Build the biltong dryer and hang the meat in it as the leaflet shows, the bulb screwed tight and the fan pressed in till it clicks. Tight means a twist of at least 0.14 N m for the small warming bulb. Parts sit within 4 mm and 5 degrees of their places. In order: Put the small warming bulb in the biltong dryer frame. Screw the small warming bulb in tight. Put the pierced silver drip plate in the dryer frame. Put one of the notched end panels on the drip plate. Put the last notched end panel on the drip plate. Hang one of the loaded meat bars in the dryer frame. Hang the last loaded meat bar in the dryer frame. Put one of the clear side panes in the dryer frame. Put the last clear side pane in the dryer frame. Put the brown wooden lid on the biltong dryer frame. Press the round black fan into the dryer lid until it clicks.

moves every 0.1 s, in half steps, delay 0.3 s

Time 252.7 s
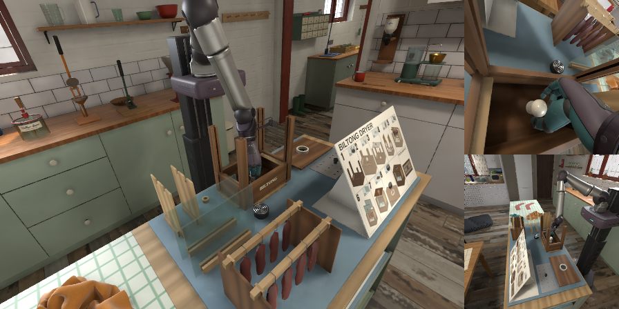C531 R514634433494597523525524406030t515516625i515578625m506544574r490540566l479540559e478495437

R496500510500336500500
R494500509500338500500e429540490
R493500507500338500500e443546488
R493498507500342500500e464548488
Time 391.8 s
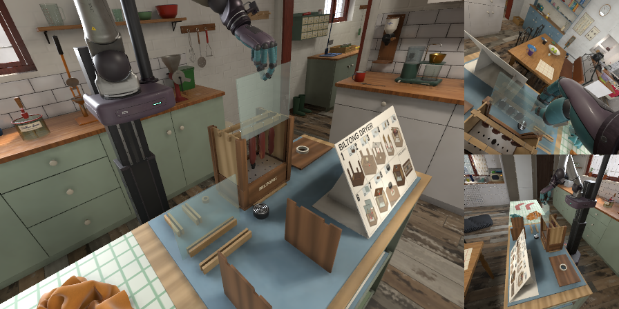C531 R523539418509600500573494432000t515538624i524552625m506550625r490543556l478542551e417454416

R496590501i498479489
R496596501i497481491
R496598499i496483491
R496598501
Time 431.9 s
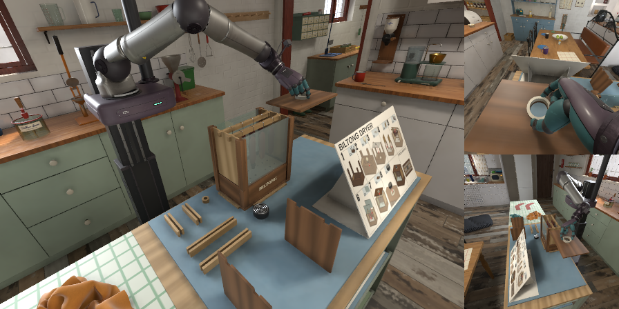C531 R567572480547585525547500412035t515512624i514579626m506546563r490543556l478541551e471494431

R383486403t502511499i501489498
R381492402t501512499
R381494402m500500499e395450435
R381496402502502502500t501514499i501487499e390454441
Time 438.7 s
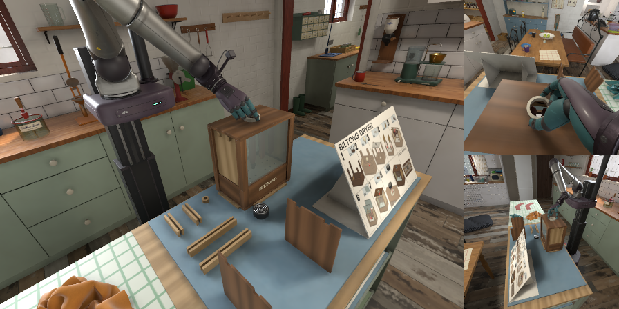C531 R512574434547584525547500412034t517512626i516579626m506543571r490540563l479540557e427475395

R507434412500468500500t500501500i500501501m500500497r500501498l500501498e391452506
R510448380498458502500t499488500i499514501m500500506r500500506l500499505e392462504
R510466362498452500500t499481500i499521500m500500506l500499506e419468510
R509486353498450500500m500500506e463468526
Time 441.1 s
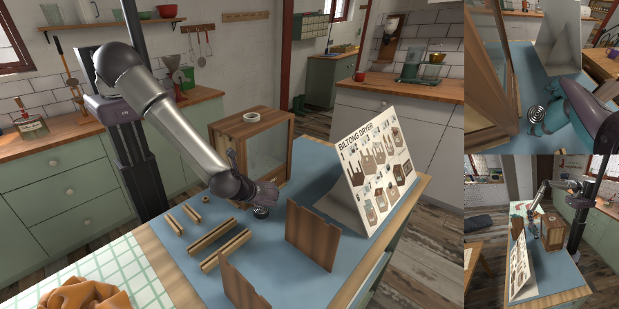C531 R516631390494586550599500512056t515498624i515595625m506543574r490540566l478539560e438522382

hold
hold
hold
hold
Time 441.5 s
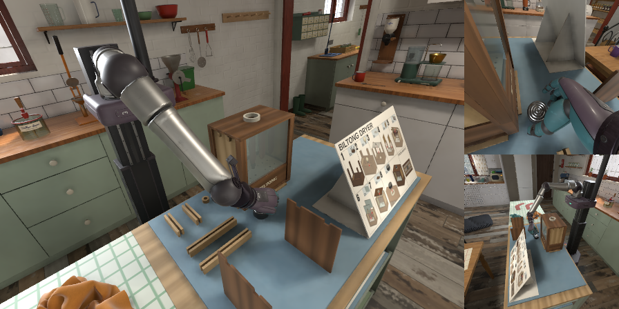C531 R516635390494586550599500512056t515498624i515595625m506543574r490540566l478539560e439526382

R500512500t500511500i500487500
R502526500
R502540502t500511500i500487500e516538511
R502542502t500509500e518538513
R500536502t500503500i500495500e512534510
R500528502t500499500i500499500e505528507
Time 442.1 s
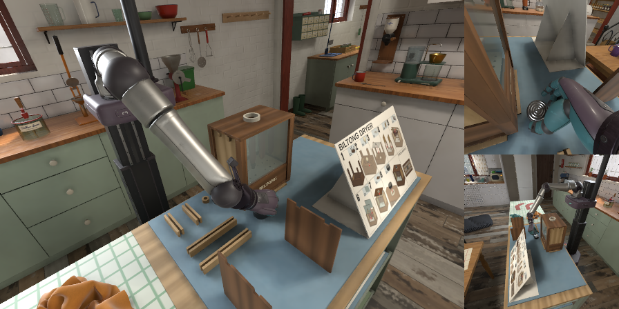C531 R516638390494586550599500512041t515508625i515584625m506543574r490540566l478539560e439527382

Rt501511499i502486499m500500499r500500499l500500499
Rt502530494i504470493m500500497r500500497l501500498
Rt504545486i506457484l501500497
Rt502539489i504463487m500500497r500500497
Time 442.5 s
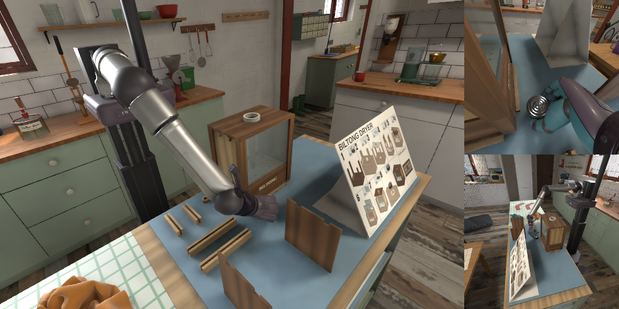C531 R517644390494586550599500512035t515511625i515580625m506543574r490540566l478539560e441533384

Rt502530493i503470491m500500497r500500497l501501497
R496502499t501522496i504478495m500500497r500500497
Rt500514498i503485498m500500497r500500497l500501498
Rt499510499i502490499m500500497r500500497l500500498
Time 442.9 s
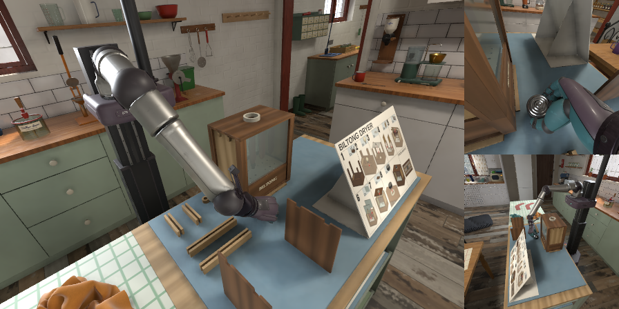C531 R517644391494586550599500512031t516514624i513577625m506543571r490540563l479539557e441534384

Rt499507499i501493499m500500497l500500498
Rt499504500i501495500m500500497r500501498l500501498
R498498502t499503500i500497500m500501498
R498490502t499506500i500493500
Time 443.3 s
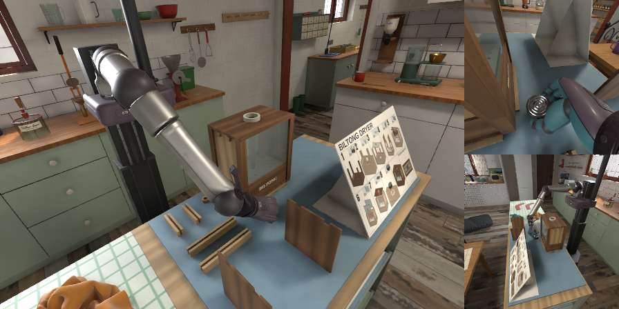C531 R517644390494586550599500512033t516512624i515577625m506544567r490540559l479540554e441534384

R498478502t500512499i501488498r499501499
R498462502t501516498i502484497m500501499l500501499
R498448500t501515498i502486497
R498448500t501517498i501485498r500501499
R498456500t501515498i501486498m500500499
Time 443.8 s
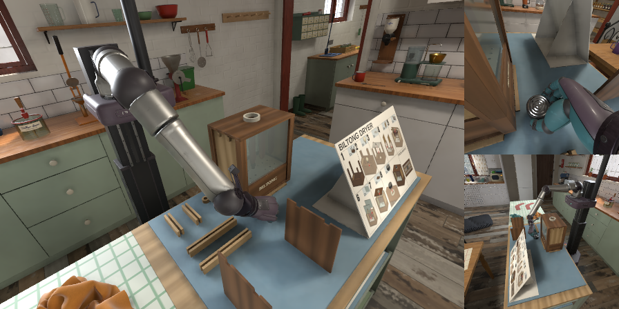C531 R517643390494586550599500512034t515512624i515578625m506544564r490541558l479541552e441533383

R498472502r500501499
Rt501513499i501487498
Rt501511499i501488498
Rt501510499i501489499
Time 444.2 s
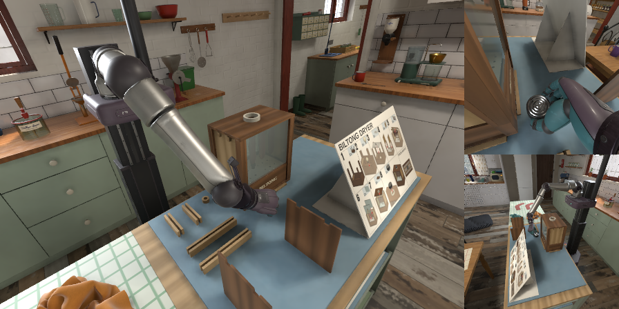C531 R517636390494586550599500512033t515513624i515577625m506545563r490542557l478542551e440526383

Rt501510499i501490499
Rt501509499i501491499
Rt501507499i501493499
Rt500502500i500498500
Rt500499500i500501500
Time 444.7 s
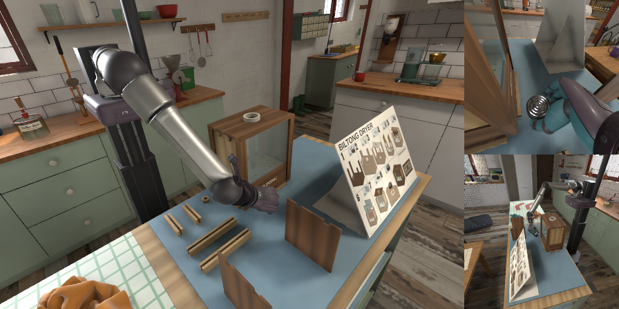C531 R517634390494586550599500512034t515512624i515577625m506545563r490543556l478542551e440525383

Rt500497500i500503500
Rt500495500i500505500
Rt500484500i500518500m500499505r500499502l501498502
Rt500488500i500515500m500499506r500498506l500499503
Rt500493500m500500506r500499504l501498506
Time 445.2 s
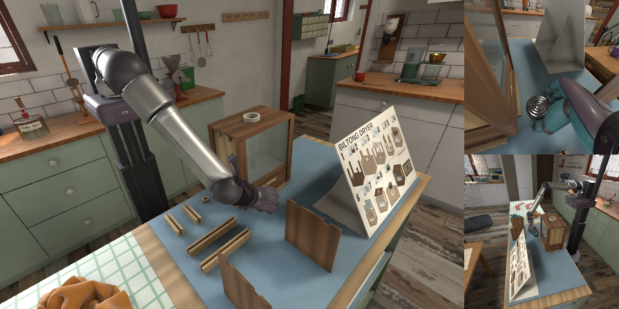C531 R517634390494586550599500512037t515510624i515579625m506545563r490543556l478542551e440525383

Rm500500506r500499503l500499505
Rm500500505r500500502l500500503
Rm500499504l500500502
Rr500500502l500500502
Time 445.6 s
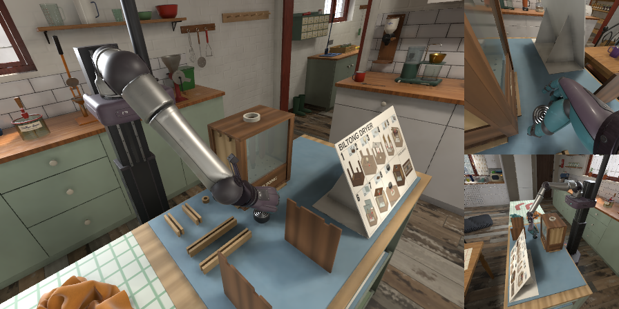C531 R517634390494586550599500512057t515498624i515595626m506544569r490541561l479540556e440525383

Rr500500502
Rm500500501r500500502
Rr500500502
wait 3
R496514489t500512500i500488500
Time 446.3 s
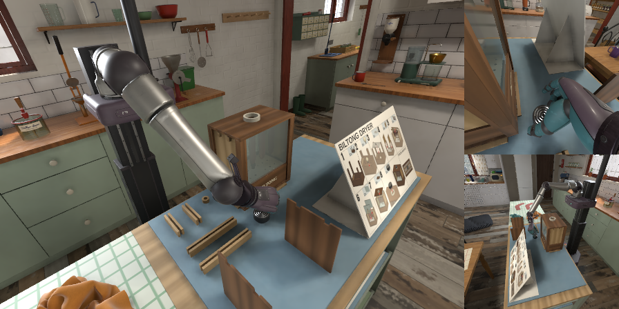C531 R517634390494586550599500512056t515498624i515596625m506543574r490541565l478540559e440525383

R495530481
R496544477t500511500i500489500
R497548479500502500500i500501500
R498540487t501510499i501489499m500500499l501500499
R497528493t500503500i500496500m499500500l501500500
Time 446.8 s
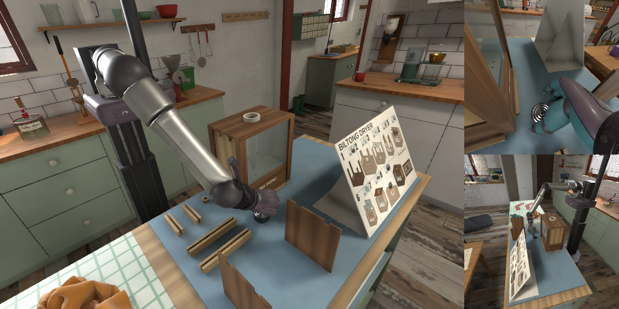C531 R517637389494586550599500512041t515508625i515585626m506543574r490541565l478540559e440527383

Rt500497500i500495500m499500500
R498508500t500510499i500489499m500500499
Rt501525495i502476495m501500497r500500497l500500498
Rt503539490i504465489
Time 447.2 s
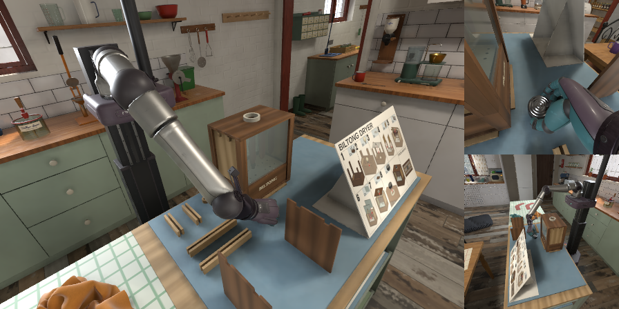C531 R517643386494586550599500511033t515513624i515580625m506543574r490541565l479540559e441534383

Rt502533492i503470492m500500497l501500497
Rt502525495i503476495m500500497r500500497l501500498
Rt501518497i502483497m500500497l501501498
Rt500513499i502488499m500500497r500500497l500500498
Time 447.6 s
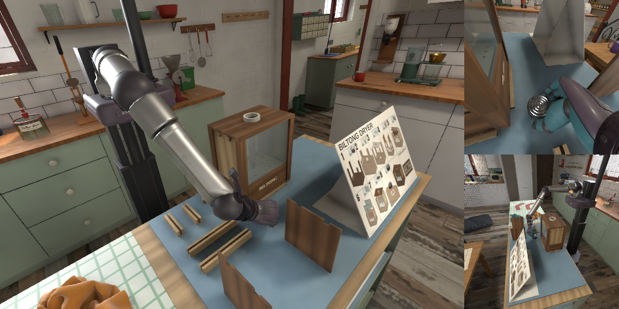C531 R517644386494586550599500511031t515514624i515577625m506543571r490541563l479540557e441535383

Rt500509499i501492499m500500497r500500497l500500498
Rt499506500i500495500m500500497l500500498
R496498501t499504500i500498500m500500497r500501498l500501498
R498488502i500497500m500501499
R498476502t500508499i501493499r499502499
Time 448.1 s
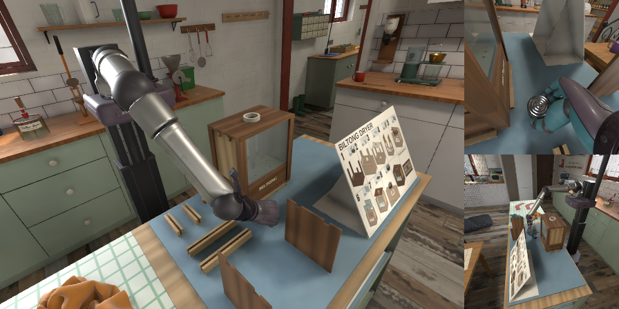C531 R517644386494586550599500511032t515513624i515578625m506544567r490540559l479540554e441535383

R498460502t501512498i501487498m500501499
R498448502t501514498i501485498r500501499l500501499
R498448502i501486498m500500498
R498458502t501515498i501485498r500501499
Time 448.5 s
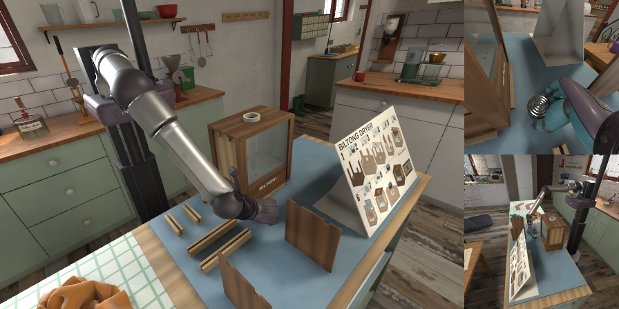C531 R517642386494586550599500511033t514514624i515579625m506544565r490542558l479541552e441534383

R498472500t501514498i501487498l500500499
Rt501513499i501488499
Rt501512499i501489499r500500499
Rt501511499i501490499
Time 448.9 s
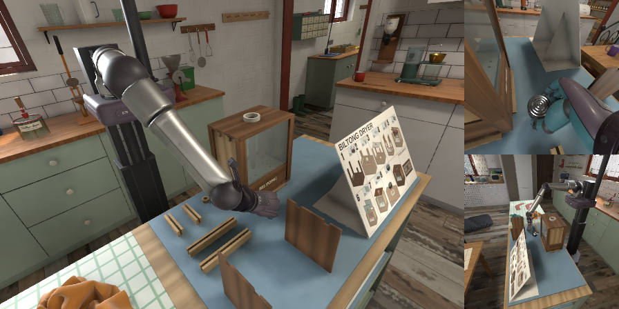C531 R517635386494586550599500511032t515514624i515578625m506545563r490543557l478542552e440527382

Rt501509499
Ri501491499
R498496502t501508499
R496484501
R493466503t500509499
R489440502t500510499i501489499
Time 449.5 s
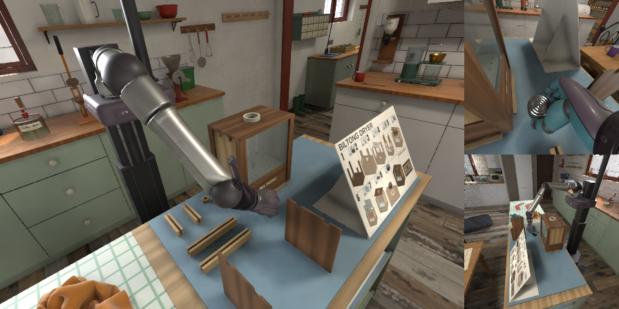C531 R517634386494586550599500511033t515514624i515579625m506545563r490543556l478542551e440526382

R487414504t500511499
R485388507
R486370510t501511499
R488358510500498500500t501510499i501490499e478382521
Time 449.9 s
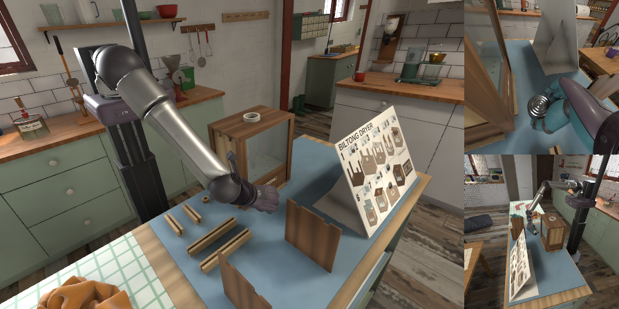C531 R516628387494586550599500511033t514514624i515578625m506545563r490543556l478542551e439522382

R494352511i501491499e485384530
R502350513500496500500t501509499
R510350514502494500500i501492499
R519354518502492500500
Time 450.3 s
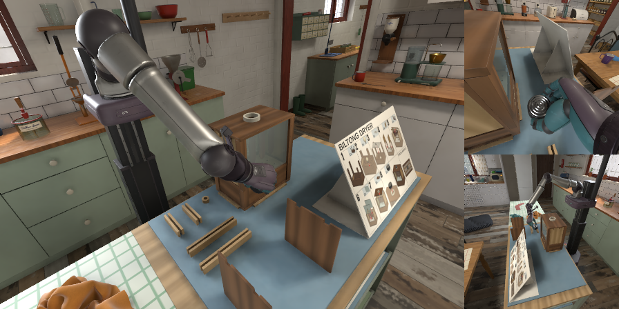C531 R514609388494587550599500511033t514514624i515578626m506545563r490543556l478542551e434505382

R528356523502492500500i501491499
R539362535500492500500t501511499i501489498
R544370550500492500500t501512499i501488498
R542386574500492500500
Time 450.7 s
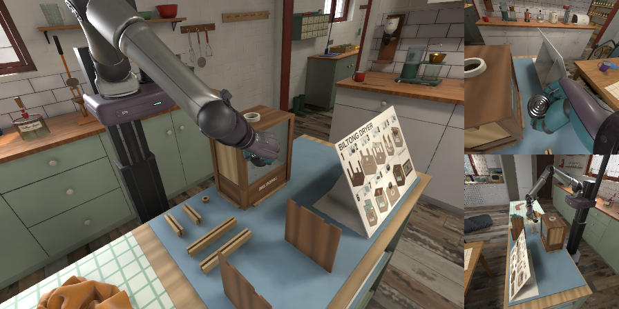C531 R516588389493586550599500513033t515514624i515579625m506545563r490543556l478542551e432488389

R532404597500492500500
R510428619500492500500i501489499
R488450632
R463470634502496498500
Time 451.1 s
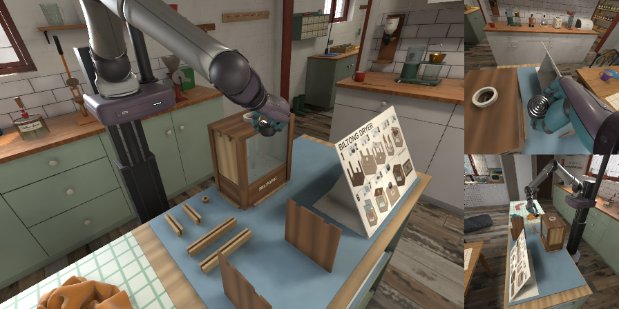C531 R523566398491587549598500518033t515514624i515578625m506545563r490543556l478542551e433478396

R445484631t501511499e463440548
R438498615i500489499
R439512595t501510499
R454524565
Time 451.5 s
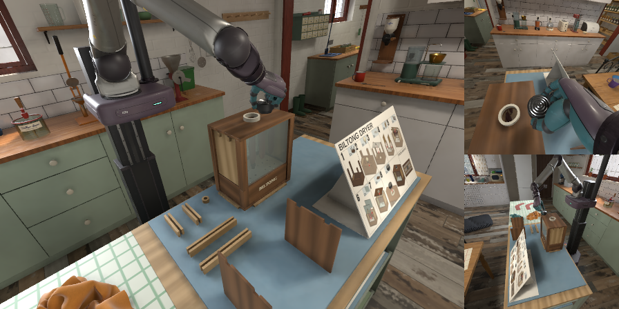C531 R522558418490586549598500521032t515514624i515579625m506545563r490543556l478542551e431467405

R469530537
R485524518t501509499i502491499
Rt501508499
R496504501i501492499r500500501l501500501
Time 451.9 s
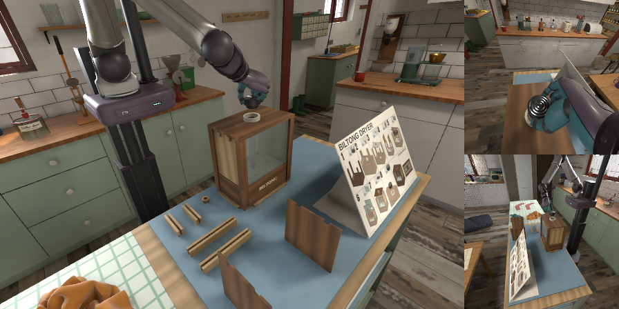C531 R513560432490586550598499521033t515514624i514579625m506545563r490543556l478542551e426461410

Rt500509499i500490499
Rt501512499i501489499
Ri501488499r500500499
Ri501489499l500500499
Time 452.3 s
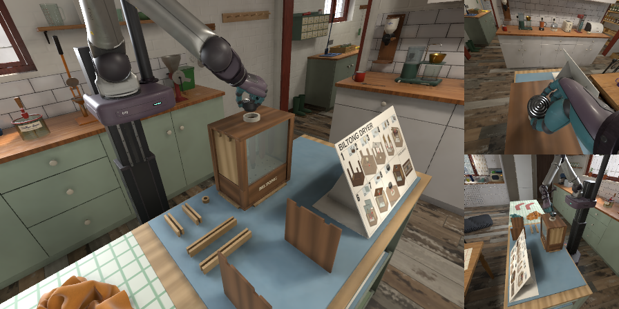C531 R512563433490586550598499522033t515513624i515578625m506545563r490543556l478542551e426462409

Rt501511499i501490499
Rt500509499i501491499
Rt500508499i501492499
Rt500507500m500500501r500500501l500500501
Ri500493499
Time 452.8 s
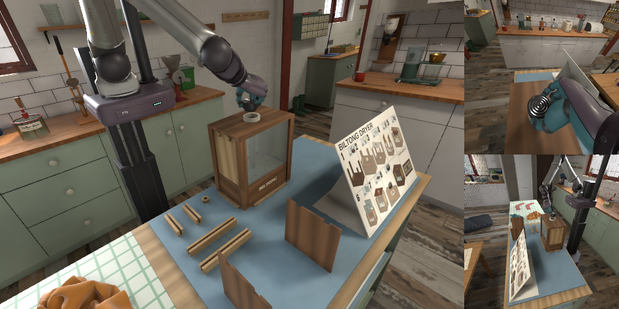C531 R512563433490586550598499522033t515514624i515578626m506545563r490543556l478542551e426462409

Rt501509499i501491499
R498500502498500500500t501511499i501490499
R498502502t501512499m500500499
R498506500r499500499
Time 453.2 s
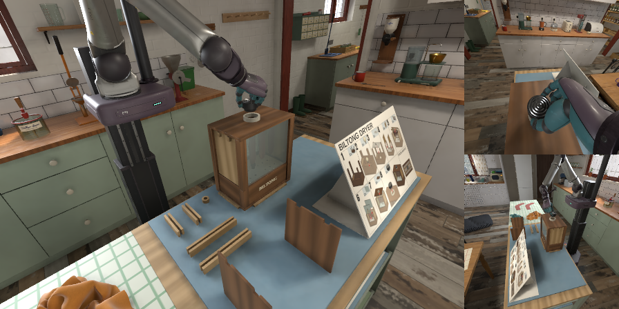C531 R512563433490586550598499522033t515513625i515578625m506545564r490543557l478542551e426462409

R500508500t501511499l500500499
R500508500
R500506500t501509499i501491499
Rl501500500
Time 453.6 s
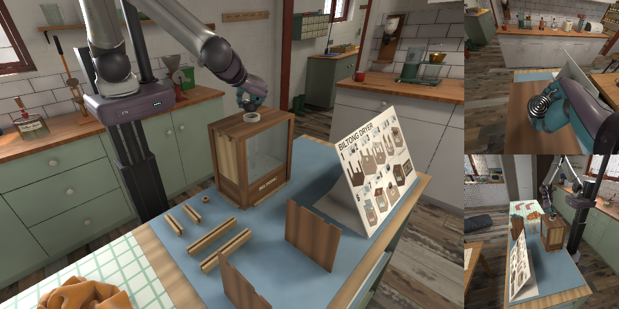C531 R513563433490587549598500521033t515514624i515578626m506545563r490543557l478542552e426462409

hold
Rt500510499
Rt500511499i500489499
hold
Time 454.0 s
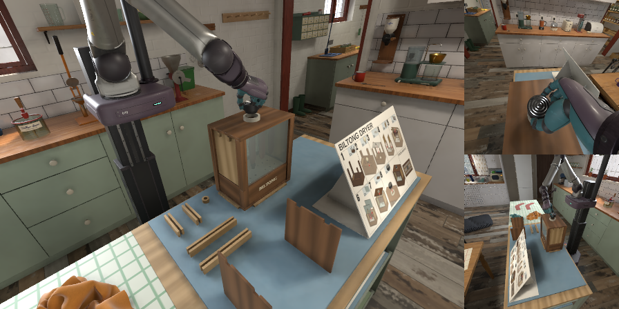C531 R513565433490587549598500522033t515514624i515578626m506545563r489543556l478542551e427463408

Rt501511499
Rt501510499i501491499
Rt501508499i502492499
Rt500507499i501494499m500500501r500500501l500500501
Rt501506499m500500502r500500502l501500502
Rt501509499i501491499
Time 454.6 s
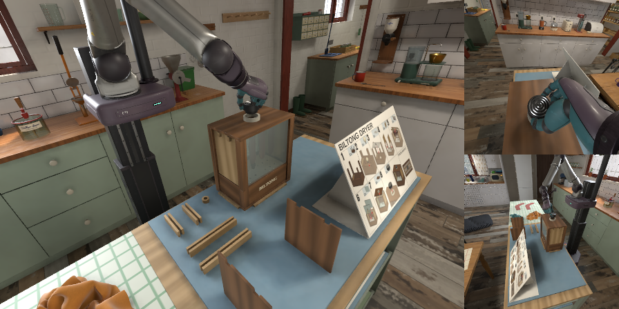C531 R513565433490587549598500522033t515514624i514578626m506545563r489543556l478542551e427463408

R496502501500500502500t501513499i501486498l501500500
R496508501t501515499i502485498m500500499r500500499l500500499
R496512501
R498514502t500514498i501487498r500501498
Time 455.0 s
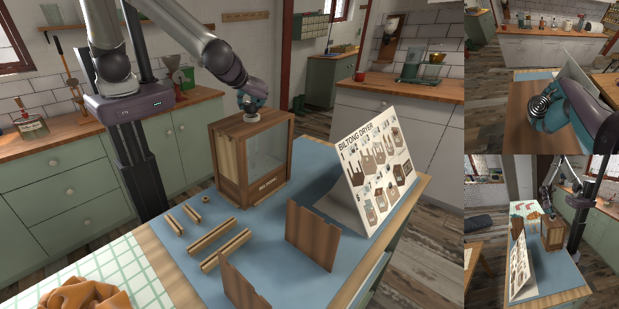C531 R513565433490587549598500522033t515513624i515579625m506545565r490543558l479541553e427463408

R498518500502500500500t500512499i500489499m500501499
R498520500t500511499i500490499
R496522499t501510499
R496518499t501509499i501491499
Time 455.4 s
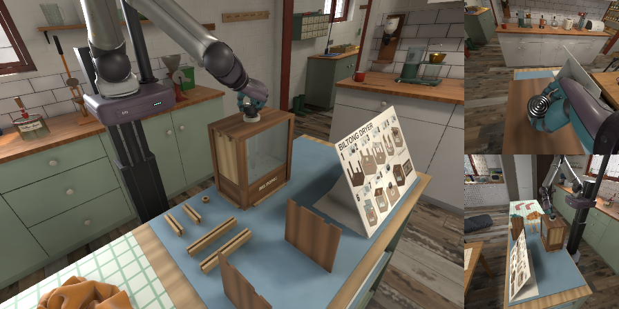C531 R513567433489586549598501522032t515514624i515578625m506545564r490543557l478541551e428463408

R496512501t501508499
hold
Rt501509499i501490499
Rt501511499i501489499
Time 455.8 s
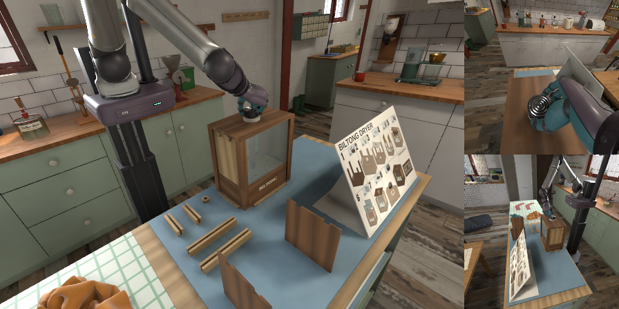C531 R513570433488586550598501522033t515514624i515579625m506545563r490543556l478541551e429466406

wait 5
R496500501t501510499i501491499
hold
hold
Rt501521497i502479496m500499501r500499501l501500501
R496500501t503536490i504465489m500499502
Rt504546484i506455482m500499501
Rt505546483r500500499
R496502501t505547483i507454482m500500499l500500499
R495506503t505546483i506454481r500501499
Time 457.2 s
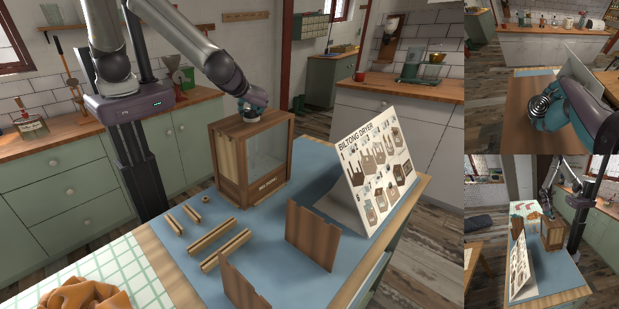C531 R513571434489586550598501522031t515515624i514578625m506545564r490542557l479541552e429466405

R497512506i506453481m500501499
R497518506
R497522508
R497526508
R496526510i506453483r500500499
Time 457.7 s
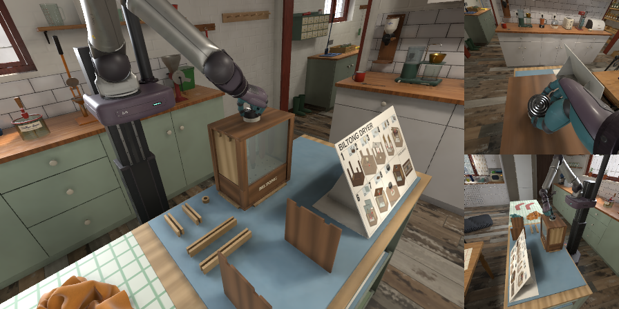C531 R513571433489586550598501522030t515517624i516579625m506544564r490543556l478541551e429466405

hold
hold
hold
R498520510
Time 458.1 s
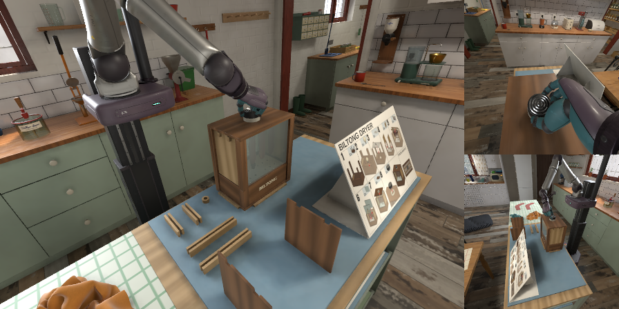C531 R513572433489586550598500522030t517517624i516580625m506545563r490543556l478541551e430467404

R498516510
R499508508
R499502506
R499496506
R499490504
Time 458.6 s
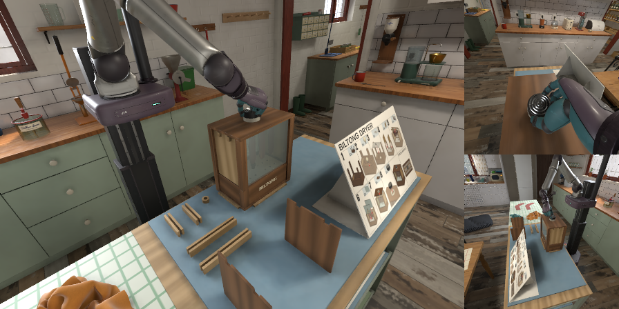C531 R513572433489586550598500522030t517517624i515580625m506545563r490543556l478541551e430467404

R499490504
hold
hold
R498494500
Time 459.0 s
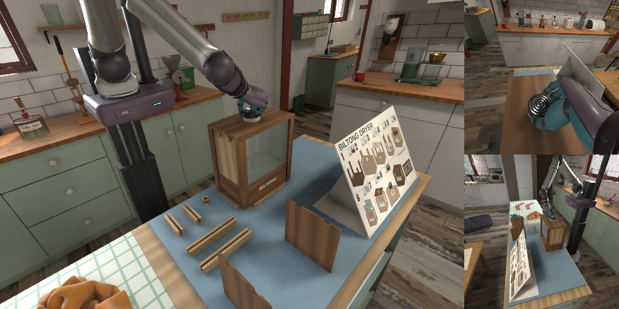C531 R513571433489586550598500522030t516517624i514580625m506545563r490543556l478541551e429467405

hold
hold
hold
hold
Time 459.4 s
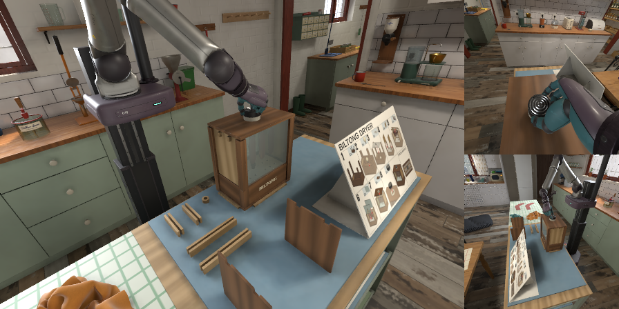C531 R513570434488586550598501522030t516517624i514580625m506545563r490543556l478541551e429466406

R496500499
R494504499
hold
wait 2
Rt503535490i505463490
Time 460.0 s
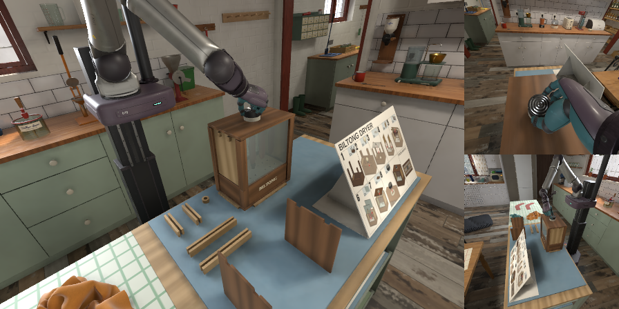C531 R513571433488586550598501522030t515518624i514580625m506545563r490543556l478541551e429466405

Rt501512498i502487499
Rt500499500i500501500
Rt500497500i500503500
Rt500496500i500505500
Rt500481499i500516500m500499505r500498504l500500503
Rt500480499i501521499m500500506r500499504l500499503
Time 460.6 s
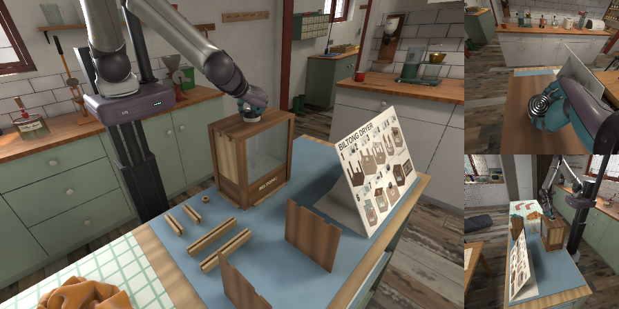C531 R513571433489586550598500521032t515516624i514581625m506545563r490543556l478541551e429466405

Rt500485500i501512500m500500506r500498507l501498506
Rt500495500i501500500m500500506l500499503
Rt500500501r500500504l500500503
Rm500499504r500500502l500500502
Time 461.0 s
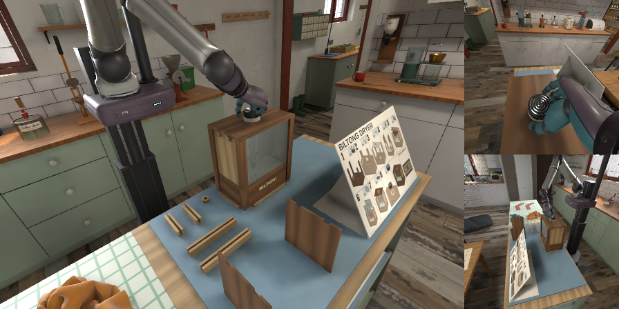C531 R512571433489586550598501522055t515501624i514597625m506544567r490542559l478541553e429466405

Rt500501500r500500502
R496496501
R496480501r500500502l501500501
R493460495
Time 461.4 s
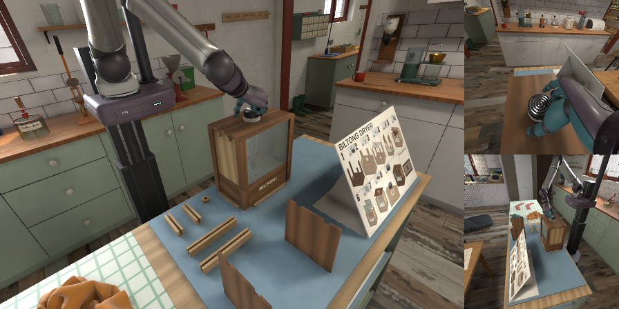C531 R513571433488586550598501522059t515496625i515597625m506544574r490541564l478540558e429466405

R479442470
R461432443l500499501
R446430416
R439434406
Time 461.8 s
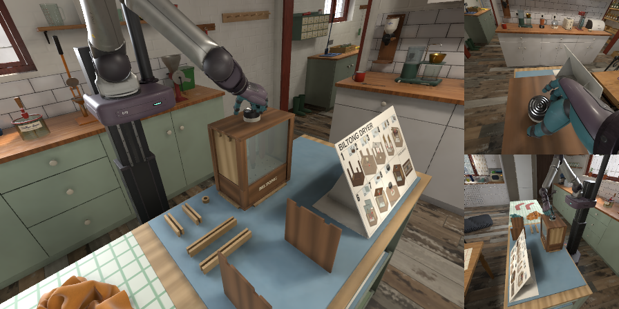C531 R512568433488586550598501522059t515497624i515597625m506544574r490541566l479540559e428465406

R446446416
R456460436
R472476461
hold
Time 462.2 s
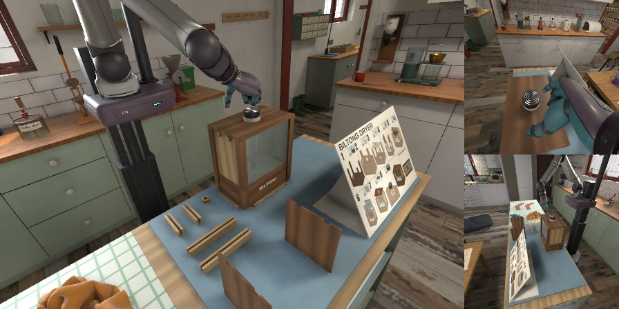C531 R505557421489586549598500521059t515497624i515597625m506544574r490541566l479539560e420460408

hold
hold
hold
hold
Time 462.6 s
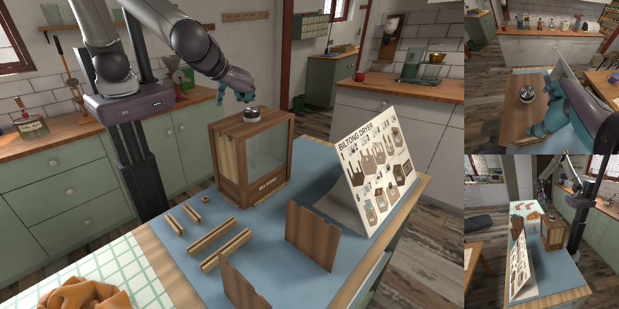C531 R501554414489586550598500522059t515497624i515597625m506544574r490541566l479539560e416458409

R498498502
hold
hold
hold
